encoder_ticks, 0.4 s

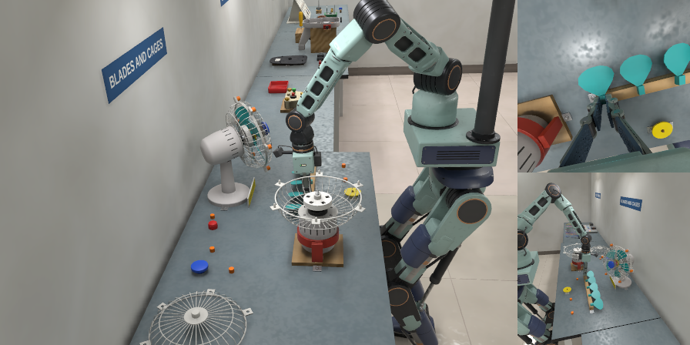R joints -49 50 -36 116 53 36 -24, 415 138 50, -6 0 -100, -3 -100 1, 11. Torso joints 369. Base. Camera 376 1495 863, 12 -88 -46, -99 -11 -6
1488,2619,1636,3371,2654,2460,1780,11,369,0,0,2048

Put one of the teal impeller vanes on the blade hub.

1459,2569,1622,3417,2654,2418,1780,0,369,0,0,2048
